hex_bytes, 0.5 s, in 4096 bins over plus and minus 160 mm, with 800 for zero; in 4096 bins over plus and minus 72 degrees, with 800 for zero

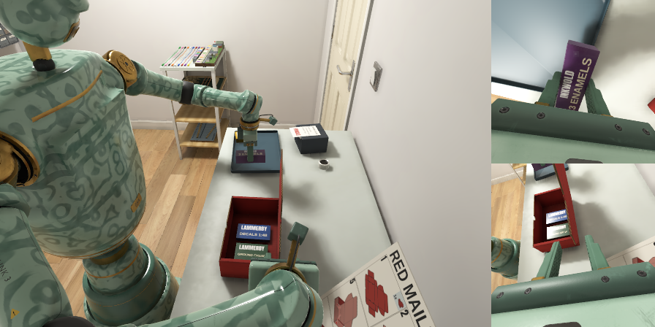R 57 508 356, 7 62 78, 100 0 -9, 39. L 0 639 911, -1 100 0, 1 0 -100, 39. Base. Camera 1552, -2 60 80, 100 3 0

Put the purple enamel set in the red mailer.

800800800800800800A4267FC3D54A805808837AAC800800800
